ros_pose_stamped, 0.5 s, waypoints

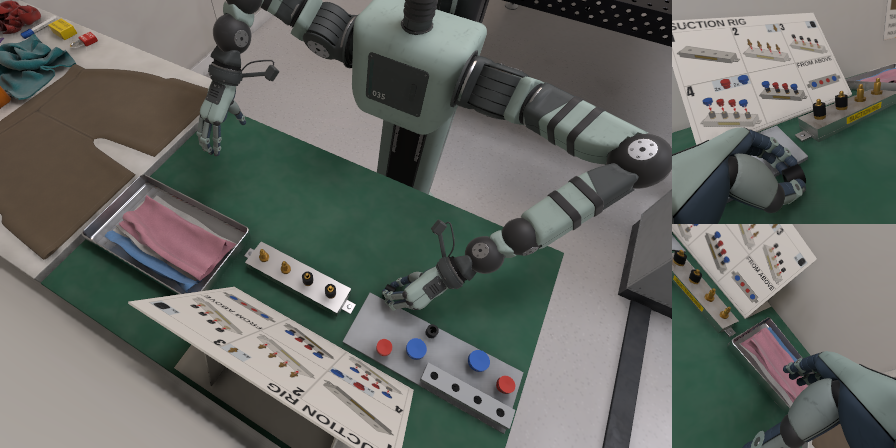R 430 -246 176, -1 0 -100, 100 1 -1, 81, tips 12 -11 103, 18 88 105, 4 90 105, -11 90 102. L 501 200 18, 6 -64 -76, -99 6 -13, 15, tips 13 -26 104, 20 -52 105, 5 -54 105, -9 -36 47. Base. Camera 832 267 802, -45 -27 -85, -51 86 -1
right_pose: {position: {x: 0.4300, y: -0.2462, z: 0.1764}, orientation: {x: -0.703, y: -0.711, z: 0.003, w: 0.005}}
right_gripper: {position: 0.0806}
right_thumb: {thumb_x: 0.0122, thumb_y: -0.0106, thumb_z: 0.1029}
right_index: {index_x: 0.0177, index_y: 0.0881, index_z: 0.1046}
right_middle: {middle_x: 0.0036, middle_y: 0.0897, middle_z: 0.1052}
right_ring: {ring_x: -0.0107, ring_y: 0.0902, ring_z: 0.1022}
left_pose: {position: {x: 0.5014, y: 0.2002, z: 0.0181}, orientation: {x: 0.627, y: -0.700, z: 0.275, w: 0.206}}
left_gripper: {position: 0.0145}
left_thumb: {thumb_x: 0.0132, thumb_y: -0.0262, thumb_z: 0.1037}
left_index: {index_x: 0.0199, index_y: -0.0525, index_z: 0.1050}
left_middle: {middle_x: 0.0046, middle_y: -0.0541, middle_z: 0.1047}
left_ring: {ring_x: -0.0087, ring_y: -0.0357, ring_z: 0.0472}
base: {forward: 0.0000, left: 0.0000, turn_left: 0.000}

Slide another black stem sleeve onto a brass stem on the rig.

right_pose: {position: {x: 0.4300, y: -0.2463, z: 0.1763}, orientation: {x: -0.703, y: -0.711, z: 0.002, w: 0.005}}
right_thumb: {thumb_x: 0.0122, thumb_y: -0.0107, thumb_z: 0.1029}
right_index: {index_x: 0.0179, index_y: 0.0894, index_z: 0.1038}
right_middle: {middle_x: 0.0038, middle_y: 0.0893, middle_z: 0.1049}
right_ring: {ring_x: -0.0106, ring_y: 0.0901, ring_z: 0.1023}
left_pose: {position: {x: 0.5009, y: 0.1999, z: 0.0226}, orientation: {x: 0.627, y: -0.700, z: 0.274, w: 0.206}}
left_gripper: {position: 0.0000}
left_thumb: {thumb_x: 0.0140, thumb_y: -0.0424, thumb_z: 0.0982}
left_index: {index_x: 0.0182, index_y: -0.0458, index_z: 0.1024}
left_middle: {middle_x: 0.0044, middle_y: -0.0447, middle_z: 0.1008}
left_ring: {ring_x: -0.0087, ring_y: -0.0362, ring_z: 0.0472}
base: {forward: -0.0001, left: -0.0003, turn_left: 0.000}
